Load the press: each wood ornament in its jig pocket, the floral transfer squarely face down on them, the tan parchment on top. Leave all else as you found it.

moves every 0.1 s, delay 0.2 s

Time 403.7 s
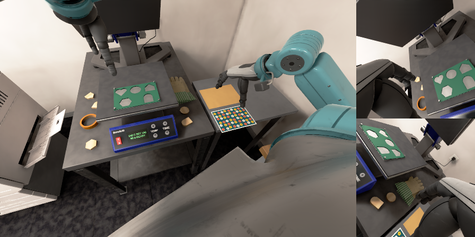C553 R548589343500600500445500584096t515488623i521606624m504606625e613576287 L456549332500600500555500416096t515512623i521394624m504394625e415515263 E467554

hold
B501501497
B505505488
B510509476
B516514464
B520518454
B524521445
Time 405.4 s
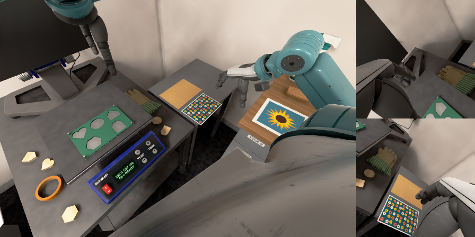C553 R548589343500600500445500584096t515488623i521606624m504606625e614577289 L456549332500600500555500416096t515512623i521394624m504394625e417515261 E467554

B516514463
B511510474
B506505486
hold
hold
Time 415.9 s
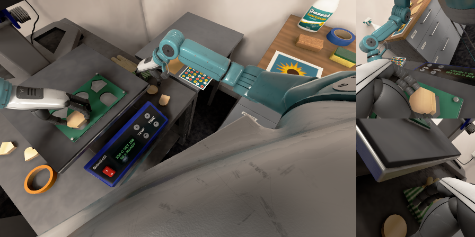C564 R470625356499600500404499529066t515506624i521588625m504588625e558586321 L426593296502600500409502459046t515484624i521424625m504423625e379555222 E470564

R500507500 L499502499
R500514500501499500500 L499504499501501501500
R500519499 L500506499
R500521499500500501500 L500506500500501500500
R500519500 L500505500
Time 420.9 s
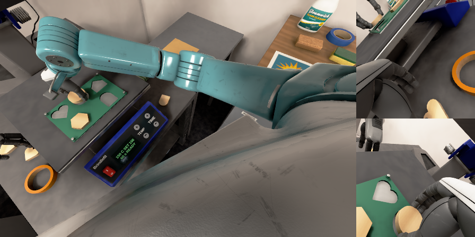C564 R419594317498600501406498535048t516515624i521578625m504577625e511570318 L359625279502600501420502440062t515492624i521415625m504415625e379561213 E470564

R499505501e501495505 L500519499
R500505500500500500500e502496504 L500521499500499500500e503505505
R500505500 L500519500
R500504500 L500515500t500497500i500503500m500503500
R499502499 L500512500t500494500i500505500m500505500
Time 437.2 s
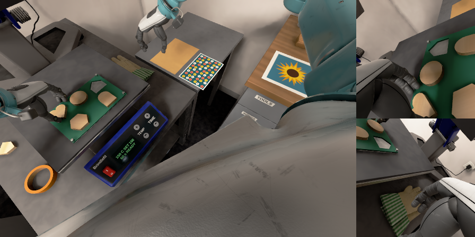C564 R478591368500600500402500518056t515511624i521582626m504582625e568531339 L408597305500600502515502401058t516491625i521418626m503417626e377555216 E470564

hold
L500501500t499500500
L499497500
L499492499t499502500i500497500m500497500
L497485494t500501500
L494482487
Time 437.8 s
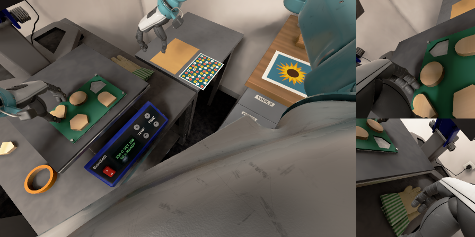C564 R478591368500600500402500518056t515511624i521582626m504582625e568531339 L408596305500600502515502401059t515491624i521418626m504417626e377555216 E470564

L486485471500501500500t500499500
L477491455500502500500
L473495446500503500500
L472497444499503499500
R500500500 L472498444499503499500
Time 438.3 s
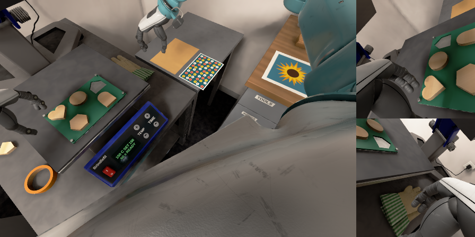C564 R478591368500600500402500518056t515511624i521582626m504582625e568531339 L401589290499600502513502401062t515492625i521415626m504415626e375549202 E470564

L472498445499503500500
L472498445499502500500
L474498448499502500500e530469451
L479498459499501500500
L485499472
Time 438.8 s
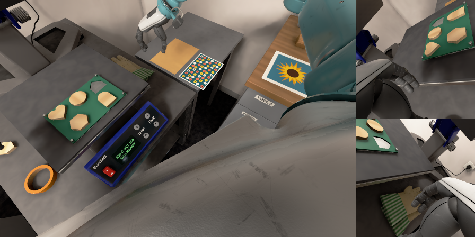C564 R478591368500600500402500518056t515511624i521582626m504582625e568531339 L386588260500600501508501400062t515492625i521415626m504415626e384531166 E470564

L492500486
hold
L500500500
hold
L499500501t500501500i500498500m500499500
L492501506
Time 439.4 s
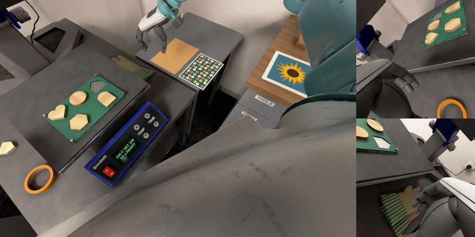C564 R478591367500600500402500518056t515511624i521582626m504582625e568531339 L381587250500600501508501400062t515492625i521415626m504415626e393524156 E470564

L483501513500499500500
L470502522500495500500
L460502529500491500500
L455502533500485500500
L454502534500480501500
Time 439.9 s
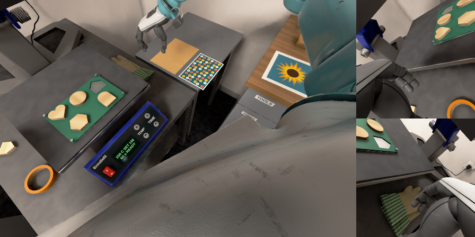C564 R478591368500600500402500518056t515511624i521582626m504582625e568531339 L371588257500600501512501401063t515492625i521414626m504414626e388528161 E470564

L455506534501478501500
L455510534501477501500
L457518532500477501500
L460527529500477501500
L467537524501477502500
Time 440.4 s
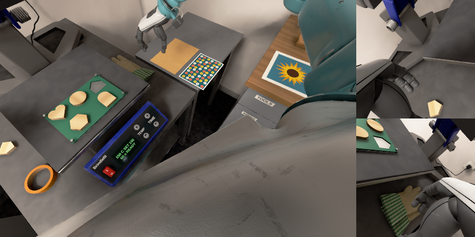C564 R478591368500600500402500518056t515511624i521582626m504582625e568531339 L347591275501600501548500412064t515492625i521414626m504414626e378540181 E470564

L474545519501478502500e499521533
L482550514500482502500e501520530
L488551509500486502500
L494542504500492501500
L498529501
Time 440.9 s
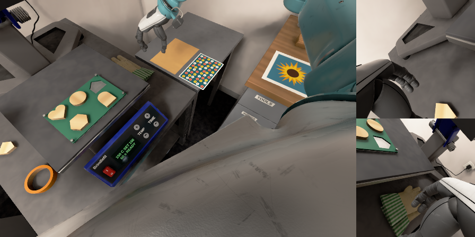C564 R478591367500600500402500518056t515511624i521582626m504582625e568531339 L332614285499600500577501436064t515492625i521414626m504414626e376552200 E470564

L499515500501499501500
hold
L500501499
hold
hold
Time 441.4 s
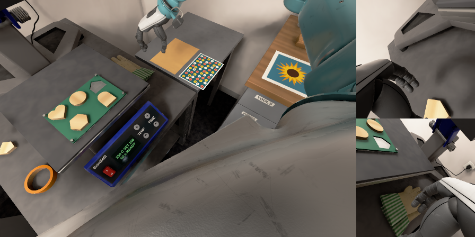C564 R478591367500600500402500518056t515511624i521582626m504582625e568531339 L331624286499600501580502440064t515492625i521414626m504414626e377558205 E470564

hold
L499507500
L499514500
L500519500
L500520500
L500519500
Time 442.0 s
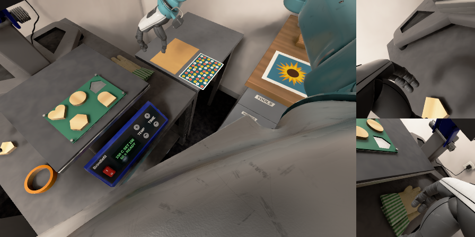C564 R478591367500600500402500518056t515511624i521582626m504582625e568531339 L331627286499600501580502440064t515492625i521414626m504414626e378559205 E470564

L500516500t500498500i500502500m500503500
L500512500t500496500i500504500m500505500
L500508500i500504500m500505500
L500504500t500496500i500505500m500505500
L500502500t500496500i500505500m500506500
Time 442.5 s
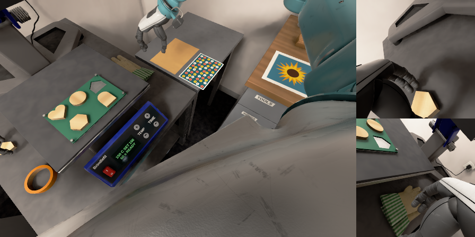C564 R478591367500600500402500518056t515511624i521582626m504582625e568531339 L331637286499600501580502440060t515491625i521415626m504416626e379563208 E470564

L500501500t500496500i500505500m500506500
Lt500496500i500505500m500506500
L500496500t500501500i500505500m500506500
L500491500t500499500i500501500m500501500
L502483499500502500500t501494499i500502499m500501499
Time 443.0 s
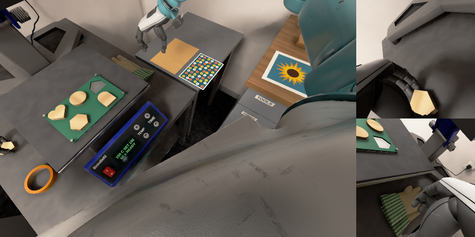C564 R478591367500600500402500518056t515511624i521582626m504582625e568531339 L331638286498600501580502440048t515486625i521422626m504424626e380564208 E470564

L507478496500506500500t501487499i499504499m500501499
L518483487500516500500t501486498i499506499m500504498
L530491480500526500500t500489499
L532497478500532499500t500488498i500509499m500507498
L529500480499535499500
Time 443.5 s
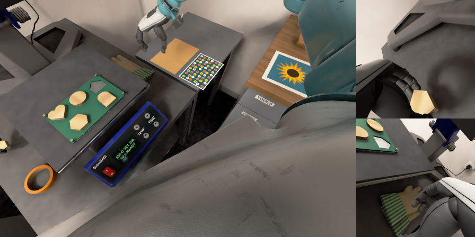C564 R478591367500600500402500518056t515511624i521582626m504582625e568531339 L335630283498600501572502431045t515484624i521424625m504424626e378559201 E470564

L525501484500535499500
L523501485500534499500
L522500485500534499500
L523500484500535499500
L524500485501536499500
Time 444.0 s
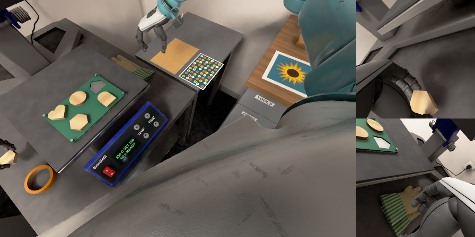C564 R478591367500600500402500518056t515511624i521582626m504582625e568531339 L350629273499600501519501402044t515485624i522425625m504425625e378552188 E470564

L524500485501537499500e500501501
L524500485500537500500
L524500485500536500500
L524501484500536499500
L524500484500536499500
